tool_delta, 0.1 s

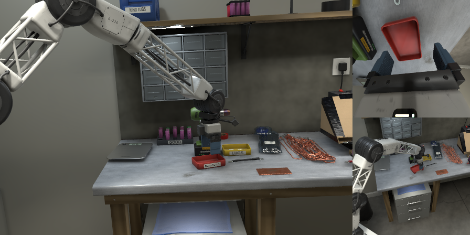R 115 423 1300, 0 100 0, 25 0 -97, 94. Camera 504, -1 22 97, 100 5 0

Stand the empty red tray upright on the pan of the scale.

R499496505500500499500
